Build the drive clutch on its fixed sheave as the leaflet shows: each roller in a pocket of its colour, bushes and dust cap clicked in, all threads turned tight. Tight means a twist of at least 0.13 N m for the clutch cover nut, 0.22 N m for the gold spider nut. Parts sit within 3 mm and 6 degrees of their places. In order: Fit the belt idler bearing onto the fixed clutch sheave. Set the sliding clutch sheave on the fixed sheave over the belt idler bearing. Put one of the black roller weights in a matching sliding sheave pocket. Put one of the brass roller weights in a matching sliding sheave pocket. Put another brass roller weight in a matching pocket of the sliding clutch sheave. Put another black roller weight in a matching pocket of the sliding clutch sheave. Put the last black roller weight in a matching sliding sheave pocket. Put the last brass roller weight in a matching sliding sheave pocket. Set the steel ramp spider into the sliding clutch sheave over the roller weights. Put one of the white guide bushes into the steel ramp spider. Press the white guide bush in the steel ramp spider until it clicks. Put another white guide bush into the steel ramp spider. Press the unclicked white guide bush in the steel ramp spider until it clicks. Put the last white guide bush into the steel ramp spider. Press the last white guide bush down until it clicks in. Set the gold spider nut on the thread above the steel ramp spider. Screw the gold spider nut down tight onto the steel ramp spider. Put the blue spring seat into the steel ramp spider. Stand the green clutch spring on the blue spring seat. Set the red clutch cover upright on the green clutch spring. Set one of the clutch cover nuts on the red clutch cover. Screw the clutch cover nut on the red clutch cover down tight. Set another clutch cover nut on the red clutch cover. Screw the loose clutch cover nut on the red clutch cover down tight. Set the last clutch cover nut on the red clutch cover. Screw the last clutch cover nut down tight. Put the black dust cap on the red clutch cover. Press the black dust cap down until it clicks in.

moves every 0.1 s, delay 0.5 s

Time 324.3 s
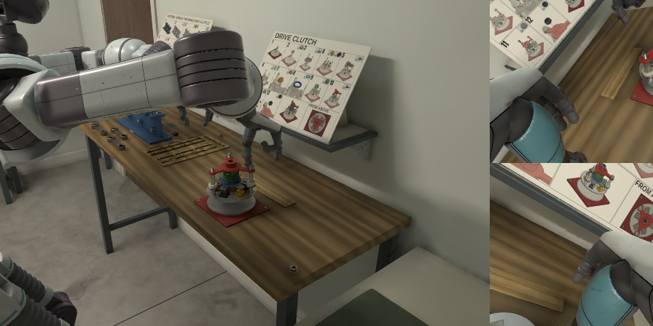C525 R518636543501600499590500545050t527509654i521604655m509554593e489542422 L459626602500600500400500491043t522474653i533410655m509410655e338588664

R495500490t500496500
R492500493t502495501
R490501498t504496500
R490501500t504497500
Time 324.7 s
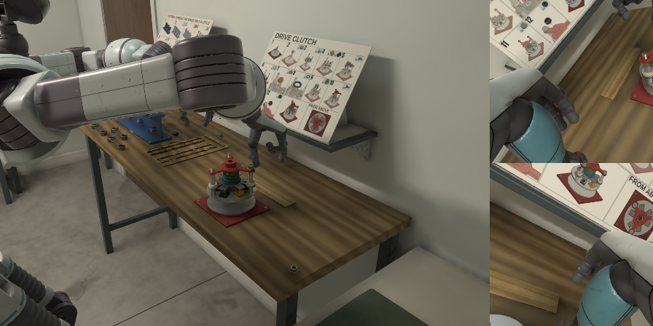C525 R521636540501600499590500544042t519517653i521604655m509554593e488543418 L459626602500600500400500491043t522474653i533410655m509410655e338588664

R490500503t505497500
R490500507t506496501
R493499511t507497501
R496500513t509500501
